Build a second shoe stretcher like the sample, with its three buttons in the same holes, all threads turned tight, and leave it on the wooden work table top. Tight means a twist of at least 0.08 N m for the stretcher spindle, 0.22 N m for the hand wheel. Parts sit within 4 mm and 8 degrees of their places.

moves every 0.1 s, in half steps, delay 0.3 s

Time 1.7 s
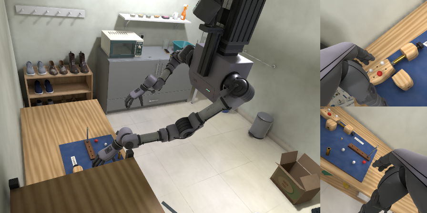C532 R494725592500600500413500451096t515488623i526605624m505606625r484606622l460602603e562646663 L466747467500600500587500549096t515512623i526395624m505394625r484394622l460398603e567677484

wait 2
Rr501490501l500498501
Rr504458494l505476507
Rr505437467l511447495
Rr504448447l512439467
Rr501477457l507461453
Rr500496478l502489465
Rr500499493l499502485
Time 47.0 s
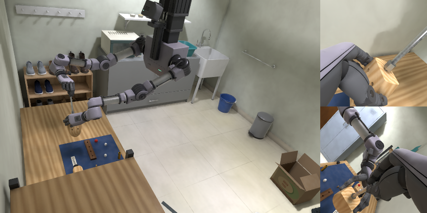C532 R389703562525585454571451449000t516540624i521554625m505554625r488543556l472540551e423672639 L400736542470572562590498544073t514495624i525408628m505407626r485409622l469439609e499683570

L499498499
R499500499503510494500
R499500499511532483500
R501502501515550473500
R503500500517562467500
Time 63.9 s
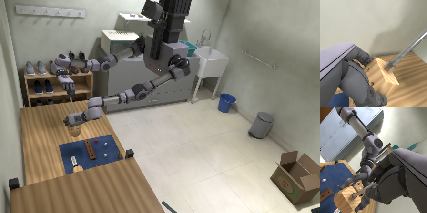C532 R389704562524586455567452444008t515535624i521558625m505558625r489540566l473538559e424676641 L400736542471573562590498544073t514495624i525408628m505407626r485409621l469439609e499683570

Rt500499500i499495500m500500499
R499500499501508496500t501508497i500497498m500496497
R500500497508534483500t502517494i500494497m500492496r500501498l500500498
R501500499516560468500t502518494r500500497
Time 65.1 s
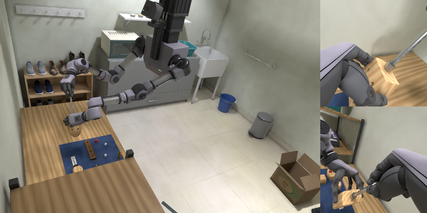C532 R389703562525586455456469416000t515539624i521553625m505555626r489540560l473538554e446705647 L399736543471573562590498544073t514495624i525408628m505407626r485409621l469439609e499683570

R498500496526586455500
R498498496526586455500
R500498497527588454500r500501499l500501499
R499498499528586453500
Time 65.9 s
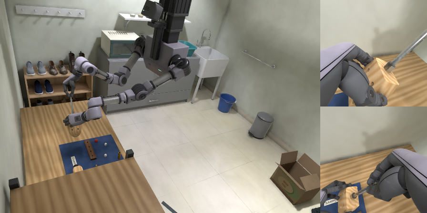C532 R389704562525585454412540527000t515539624i521553625m505554625r488543556l472540551e457690622 L400736542471573562590498544073t514495624i525408628m505407626r485409621l469439609e499683570

R497498503519562468500
R499500501508526486500
Rt503519492i499492496m500490495l500501499
R500500500t502514495i500495498m500493497
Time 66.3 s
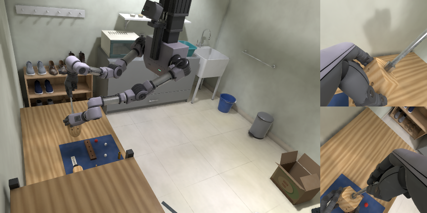C532 R388703562524586455457551574000t515539624i521553625m505554625r488543556l472540551e447671617 L399736542470573562590499544073t514495624i525408628m505407626r485409621l469439609e499683570

Rt502512496
Rt500506498i500497499m500497498
R500500500499496501500t499500500i500499500m500500499l500499501
R499498499491472516500t500499500i500500499m500501500
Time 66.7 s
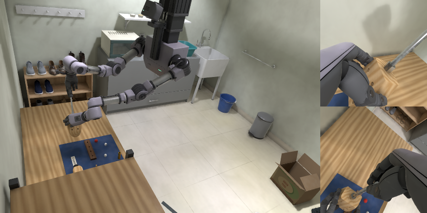C532 R389704562525586455460551576000t515539624i521554625m505555626r488543556l472541550e446670617 L399736542471573562590499544073t514495624i525408628m505407626r485409621l469439609e499683570

R500498497481438534500i500501500
R504500498477418545500t500500499m500501500
R503500500476412546500t500499499i500502500m500502499
R501500501476414546500t500495500i501506500m500506500r500499501l500500501
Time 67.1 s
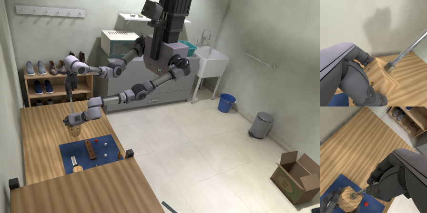C532 R388703561525586454438550560004t515536625i521555625m505556626r488543556l472540551e451678618 L399736542471573562590499544073t514495624i525408628m505407626r485409621l469439609e499683570

R501500501476414546500t499494500m500506500r500499505l500499504
R501500501474412545500t500496500m500504500r500499505l501498505
R500500500474414545500t500499500m500501500r500499505l500498505
R500500500473414546500r500499505l500499504
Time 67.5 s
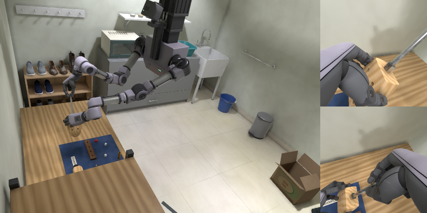C532 R389703561525586455403526496013t515533624i522560625m505561625r488542558l472539553e459696626 L400736542471573562590498544073t514495624i525408628m505407626r485409621l469439609e499683570

R501500501474414545500r500499505l500500503
R500500503473410546500
R499500501474412545500
R499500501474412545500
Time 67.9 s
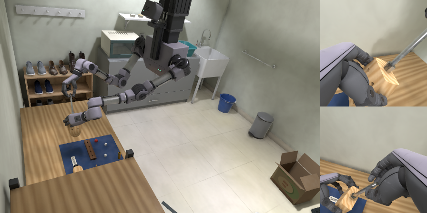C532 R390704562524586455424488436015t515532624i522562625m505562625r489540564l473537558e454705639 L400736542471573562590498544073t514495624i525408628m505407626r485409621l469439609e499683570

R499500501474414542500
R497500503474410545500
R496500502474412545500
R497498500476418540500
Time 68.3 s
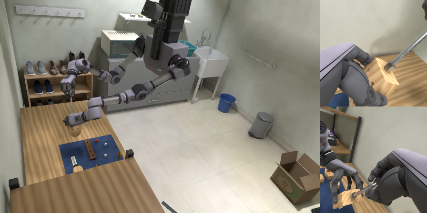C532 R390704562524586455488457411015t515532624i522562625m505562625r489540566l473538559e440702650 L400736542470573562590498544073t514495624i525408628m505407626r485409621l469439609e499683570

R497498500478424537500
R497498503484438532500
R499496501491464519500
hold
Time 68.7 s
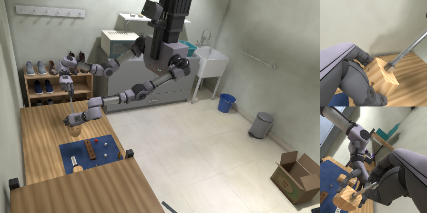C532 R389704562524586455555449433015t515532624i522562625m505562625r489540566l473538559e427683644 L400736542470573562590499544073t514495624i525408628m505407626r485409621l469439609e499683570

hold
hold
R501500499t500502500i500498500m500497500
R501502499500502497500t500505500i500495500m500495500
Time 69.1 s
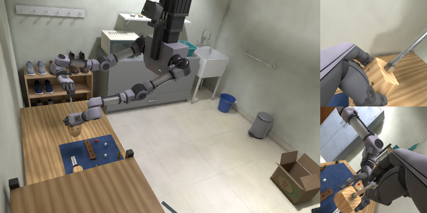C532 R389704562524586455568452445015t515532624i522562625m505562625r489540566l473538559e424675640 L400736543471573562590498544073t514495624i525408628m505407626r485409621l469439609e499683570

Rm500495500
R500502500500502500500t500504500i500495500m500495500
R500500500500504500500t500504500i500495500m500495500
Rt500502500i500495500m500494500
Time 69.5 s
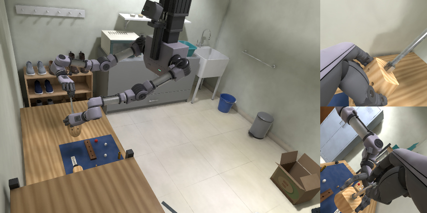C532 R389704562525586455567451445008t515535624i521558625m505558625r489540566l473538559e424675640 L400736542471573562590498544073t514495624i525408628m505407626r485409621l469439609e499683570

R500500500501502499500i500499499m500499499
R499500499503508494500t501510496i500497498m500496497r500500499l500500499
R499500499509534481500t502518493i500494497m500493495r500500497l500500497
R500500500516560468500t502521491i499491496m500490494
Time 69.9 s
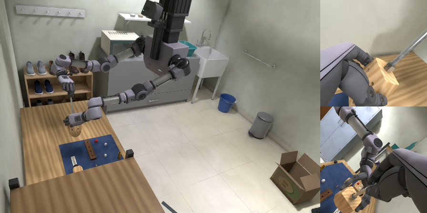C532 R389704562524586454566451443003t515536625i521554626m505555626r489540566l473538559e425677641 L400736542471573562590498544073t514495624i525408628m505407626r485409621l469439609e499683570

R504502501521574460500t502519492r500500497
R501500499523584455500m500489495r500500497l500500498
R501498496523586455500l500500498
R501498496524588454500r500500497l500500498
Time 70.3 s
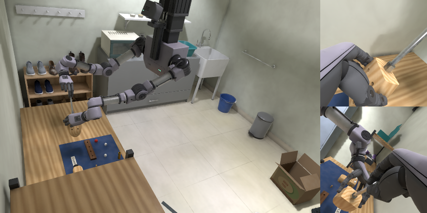C532 R390704562525586455527449418000t515539623i521553624m505555625r489540563l473538556e432694648 L400736543471573562590498544073t514495624i525408628m505407626r485409621l469439609e499683570

R500498497524586454500l500501498
R500498497524584454500r500501497l500501498
R500498497526586455500
R498500496527588454500r500501498l500501498
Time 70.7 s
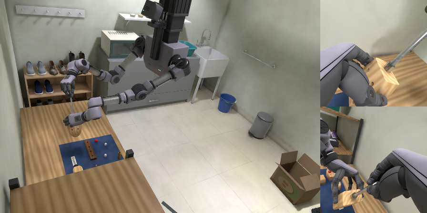C532 R390704562525585454455468416000t515539624i521553624m505555625r489540560l473538554e447705647 L400736542471573562590498544073t514495624i525408628m505407626r485409621l469439609e499683570

R498500496527586454500
R497498497527586454500m500489494r500501498
R499498499527586454500
R500498497527586454500
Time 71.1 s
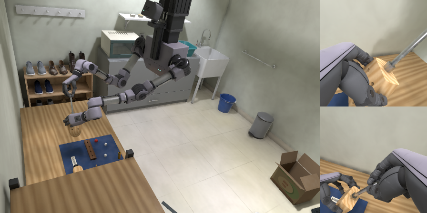C532 R389704562525585454408505460000t515539624i521553624m505555625r488542557l472539552e458702634 L400736542471573562590498544073t514495624i525408628m505407626r485409621l469439609e499683570

R500498497527586454500
R499498499527584454500
R497500500527584454500
R497500500527586454500
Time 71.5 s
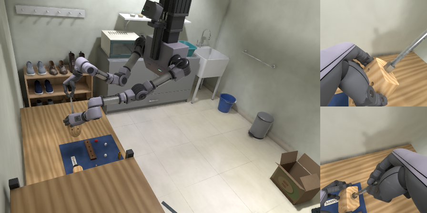C532 R389704561525585453413540527000t515539624i521553624m505555625r488542556l472539551e457690622 L400736542471573562590499544073t514495624i525408628m505407626r485409621l469439609e499683570

R499498501519560468500
R499498501507526487500
hold
hold
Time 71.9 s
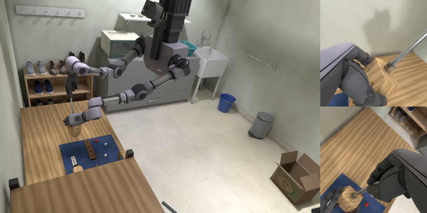C532 R389704561524586455457552574000t515539623i521553624m505555625r488542556l472539551e447671617 L399736542470573562590499544073t514495624i525408628m505407626r485409621l469439609e499683570

R499498499500498500500t502517494i499493498m500490495r500501500l500501499
R500498500499492504500t501508498i500497499m500495498
R500498500489462520500t500499500i500500499m500501500r500499500l500499500
R501500499478430537500i500500499r500499500l500499501
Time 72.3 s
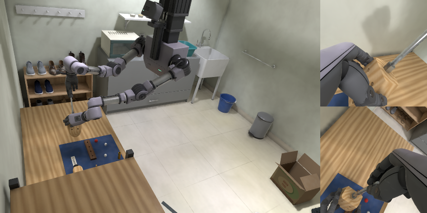C532 R389704561525586454460552575000t515539624i521553624m505555625r488543556l472540551e447671617 L399736542471573562590499544073t514495624i525408628m505407626r485409621l469439609e499683570

R503502500474416545500i500501500m500501500
R501500501474412547500t499500499m500501499
R500498500476414546500t499499500i500502500m500502500
R501500501474412547500t499496500i500504500m500505500
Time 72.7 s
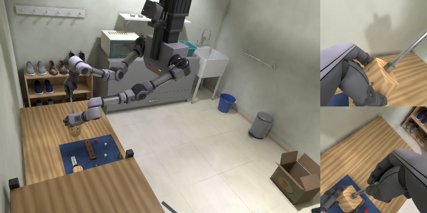C532 R389704561525585454421545541004t516537624i521555624m505556625r488542556l472539551e455686621 L400736542471573562590498544073t514495624i525408628m505407626r485409621l469439609e499683570

R501500501474414547500t500496500
R501500501474412547500t500497500r500500501l500500501
R500500500474414545500i500502500r500499505l500499504
R500500500474414545500i500502500r500497506l500499505
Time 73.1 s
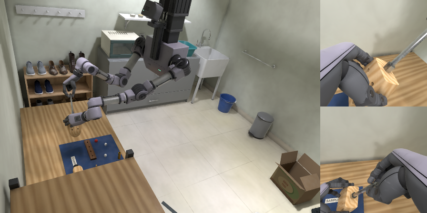C532 R389704561525586455404514475011t515534624i521559625m505561625r488542556l472539552e459700630 L400736542471573562590498544073t514495624i525408628m505407626r485409621l469439609e499683570

R500500500474414545500r500498507l500499505
R499500501474414545500r500499506l500499504
R499500501474412545500t500499501
R497500503474410545500
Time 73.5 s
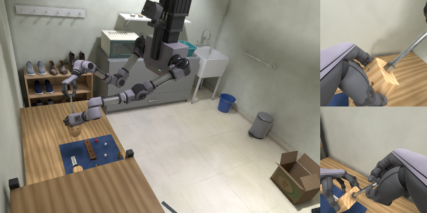C532 R390704561524586455442475422014t515533624i522561625m505562625r489540562l473538556e450706644 L400736542471573562590498544073t514495624i525408628m505407626r485409621l469439609e499683570

R497500503473412543500l500500501
R497500503474414542500
R497498503477420539500
R496498502478428537500
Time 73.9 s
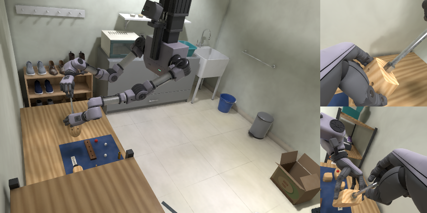C532 R390705562524586455513451414015t515532625i522561625m505562625r489540566l473537559e435698650 L399736542470573562590499544073t514495624i525408628m505407626r485409621l469439609e499683570

R497498500484444529500
R500496500493474513500
hold
hold
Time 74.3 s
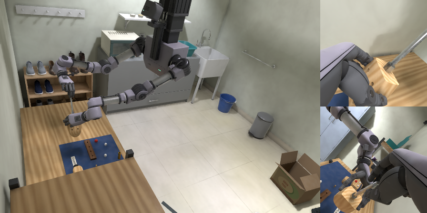C532 R389704562525585454566450443015t515532625i522561625m505562625r489540566l473537559e425677641 L399736542470573562590499544073t514495624i525408628m505407626r485409621l469439609e499683570

hold
Rt500505500i500498501m500496500
R500502500500502500500t500507500i500497501m500495500
R500502500501504499500i500496500m500495500
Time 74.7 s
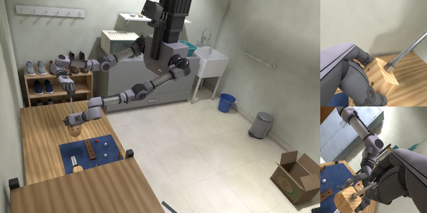C532 R389704562525585454568451446015t515532625i522561625m505562625r489540566l473537559e424675640 L400736542471573562590498544073t514495624i525408628m505407626r485409621l469439609e499683570

Rt500506500i499494500m500495500
R499498499500502500500t500501500i499494500m500499500
R499500499500502500500i499494499
R500500500501502499500t501508497i500497498m500496498
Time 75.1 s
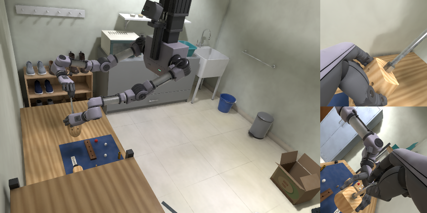C532 R390705562524586454567451444005t515537625i521557626m505557626r489540566l473537559e425677641 L400736542471573562590498544073t514495624i525408628m505407626r485409621l469439609e499683570

R500500500503508497500t502517495i500496498m500493497r500501498l500500498
R499500499511534483500t502520493i500494498m500491496r500500497
R501500499517562467500i499493498l500500497
R503500500519574460500i499492497m500490496r500500497
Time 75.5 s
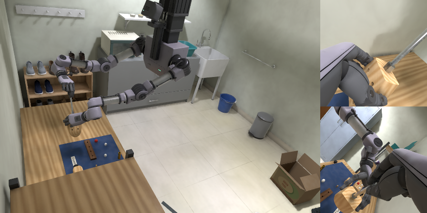C532 R389704562524586454564451441001t515539625i521554625m505556626r489540565l473537559e425679642 L399736542470573562590498544073t514495624i525408628m505407626r485409621l469439609e499683570

R503500500520578458500t502519492i499492496m500489494r500500497l500500498
R500498497520576458500t503522491i499491496m500487494l500500498
R501498496519576460500r500500497l500500498
R500500497520576461500t503522491l500500498
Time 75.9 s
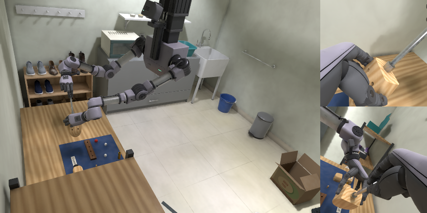C532 R390704562524586455511452413000t515540625i521553625m505557626r489540561l473537556e435698650 L400736543471572562590498544073t514495624i525408628m505407626r485409621l469439609e499683570

R500500497521578460500r500501497l500501498
R498498496523578458500
R500500497522570463500
R499498499513544477500m500487493r500501499l500501498
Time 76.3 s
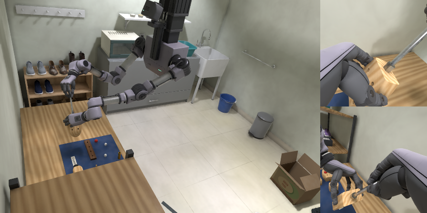C532 R390704562524585454448471420000t515540624i521553625m505556626r489540558l473538554e449706646 L400736543471573562590498544073t515495624i525407628m505407626r485409621l469439609e499683570

R500498497505516491500
R499500499t502519493i499493498m500488494r500501499
R500500500501500501500t502516494i500495498m500490495r500501499l500501499
hold
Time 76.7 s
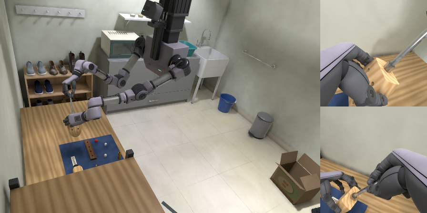C532 R390704561524585454420490441000t515540624i521553625m505556626r488542556l472539552e456705639 L399736542471573562590498544073t515495624i525407628m505407626r485409621l469439609e499683570

hold
R499500499507522487500
R499500499512544476500
R500498497515552473500t502517494i500494498m500489495
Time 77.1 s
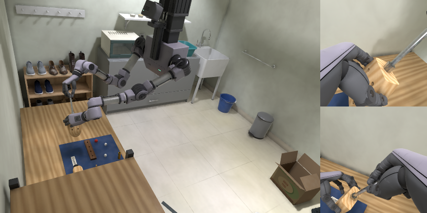C532 R390704561524586454420490441000t515540625i521554625m505556626r488543556l472540551e456705638 L400736542471573562590498544073t515495624i525408628m505407626r485409621l469439609e499683570

R499500499516552471500t502519492i499493497m500488494
R499500499516552471500t503521491i499492497m500487493
R499498499515550476500t504522491m500486493
R499498499508530486500t504519492i500495498m500487493
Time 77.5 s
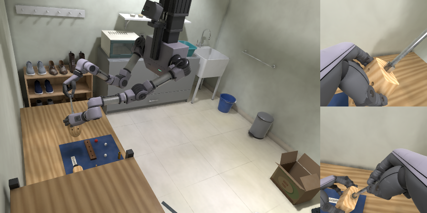C532 R389704561524585454405512473000t514540625i521553625m505557626r488543556l472540551e460701631 L400736542471573562590498544073t514495624i525408628m505407626r485409621l469439609e499683570

R499500499503510494500t505520492m500486493
R499500501t506521492
Rt506522491i500495498m500485492
hold
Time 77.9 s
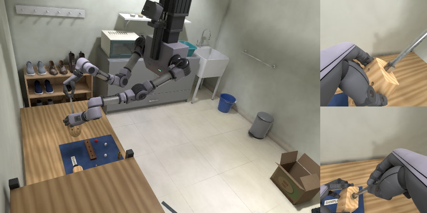C532 R389704561524585454403525497000t513540624i521552624m505557626r488543556l472540551e460696626 L400736542471573562590498544073t514495624i525408628m505407626r485409621l469439609e499683570

hold
R500498500500502500500t503511496i500497499m500492496
R500498500501502499500t500500501i500501500m500500501
R499498499501502499500t500499500m500501500
R497498500501504499500i500501500
Rt501500499i500501500m500501499
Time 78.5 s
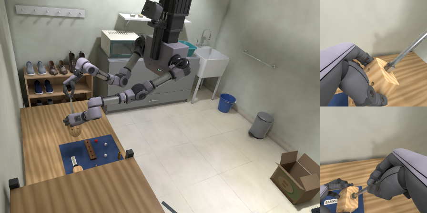C532 R389704561524586454403525497000t513540624i521552624m505558626r488543556l472540551e460696626 L400736542471573562590498544073t514495624i525408628m505407626r485409621l469439609e499683570

R499494504501502499500i500501500
R492470517t500495499i501506500m500504499r500500501
R487454537499496501500t501490499i501511500m500508499r500498505l500499504 L500498497501500501500
R499490559496478504500t501488500i501514501m500509500r500499505l500499505 L500494497504498504500
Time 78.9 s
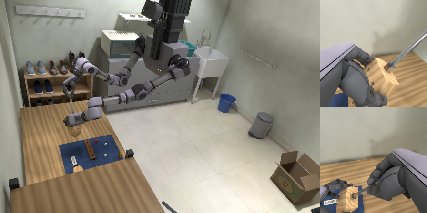C532 R389704561524586454404527500004t513538625i521554625m505560626r488543556l472540551e459695626 L400736542471573562590498544073t514495624i525408628m505407626r485409621l469439609e499683570

R519546576495458506500t502489500i501513501m500510500r500499505l500499505 L503492497507496507500
R529578580496450507500t501490501i501511501m500510500r500499506l500499504 L508496500509496505500
R531584578496448507500t501492500i501507500l500499504 L506494497507496507500
R530582573493450507500m500503500 L501494496
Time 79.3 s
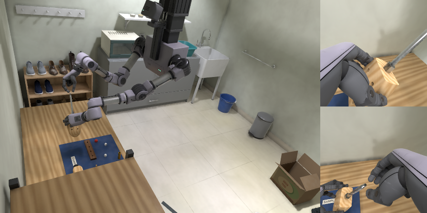C532 R389701571527585456404524489024t514528624i522566625m505568625r488541560l473539555e457702634 L399735542468571563589500545073t514495624i525408628m505407626r485409621l469439609e500685570

R532584574493450507500 L500496497501498501500
R532586574495450509500r500500501
R532588577495448509500
R532588577495448506500
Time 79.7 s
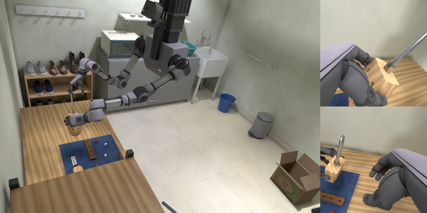C532 R396719589537586465414517452041t515519624i523575625m505576625r489540565l473538559e458717659 L400735542464567565588501547073t514495624i525408628m505407626r485409621l469439609e502688571

R530586576495448506500
R530584573493450507500
R533588575493450507500
R532586574493450507500
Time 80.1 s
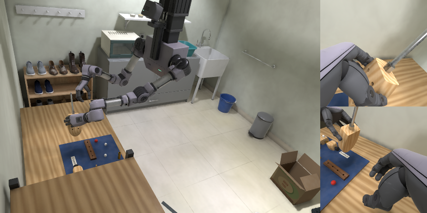C532 R404738606543588478438510422041t515519624i523575625m505576625r489540566l473538559e457721686 L400735542464567565588501548073t514495624i525408628m505407626r485409621l469439609e502688571

R529582571493452507500
R524568562495460506500 L499496499
R520552546497468506500
R512530525499482504500
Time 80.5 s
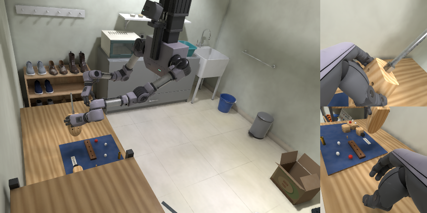C532 R411757623544589490473503404041t515519624i523575625m505576625r489540566l473538559e457719704 L400735542464567565588501548073t514495624i525408628m505407626r485409621l469439609e502688571

R504510507500494500500
hold
hold
hold
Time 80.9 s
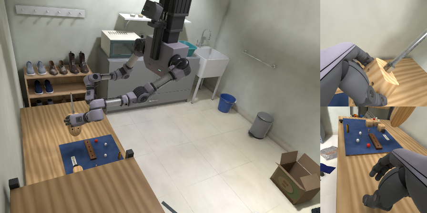C532 R415767632542591496492500400041t515519624i523575625m505576625r489540566l473538559e458719707 L400735542464567565588501548073t514495624i525408628m505407626r485409621l469439609e502688571

hold
B501502503
B503507512
B506514525
B508522538
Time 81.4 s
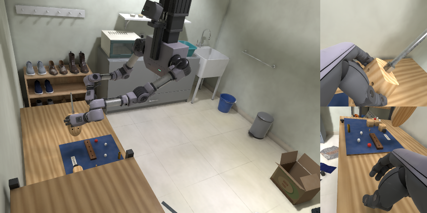C532 R415767631542591497492500400041t515519624i523575625m505576625r489540566l473538559e458719706 L401735541464567565588501548073t514495624i525408628m505407626r485409621l469439609e502688570

R500500494 B511529550
R502500496 B513534559
B514539567
B514541571
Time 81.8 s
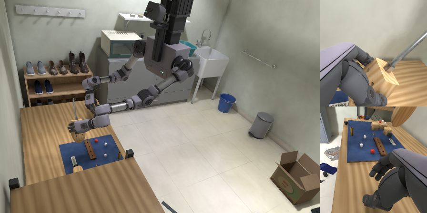C532 R421767610542591502503500400041t515519624i523575625m505576625r489540566l473538559e456719689 L417735519457567561582501557073t514495624i525408628m505407626r485409621l469439609e515688559

B515543574
B515542574
B514541572
B513538565
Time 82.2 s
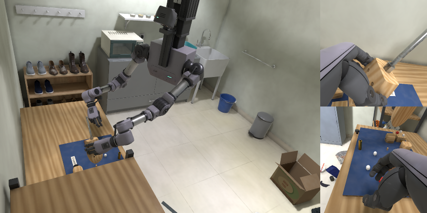C532 R442767569541591511524500403041t515519624i523575625m505576625r489540566l473538559e458719654 L457735480445567550568501573073t514495624i525408628m505407626r485409621l469439609e543688540

B512534558
B510528548
B508521538
B506515527
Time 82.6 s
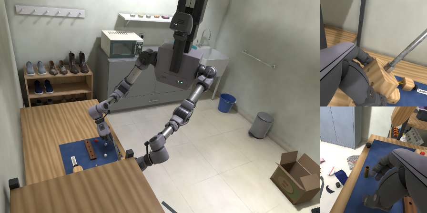C532 R469767535538591519544500410041t515519624i523575625m505576625r489540566l473538559e468719622 L502735451436567538552501586073t514495624i525408628m505407626r485409621l469439609e575688527

B503507513
hold
hold
hold
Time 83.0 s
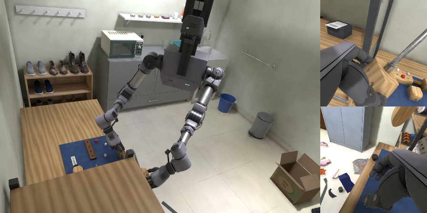C532 R483767523536591522551500414041t515519624i523575625m505576625r489540566l473538559e474719609 L523734442433567532544501590073t514495624i525408628m505407626r485409621l469439609e588688524

hold
hold
hold
R498506500
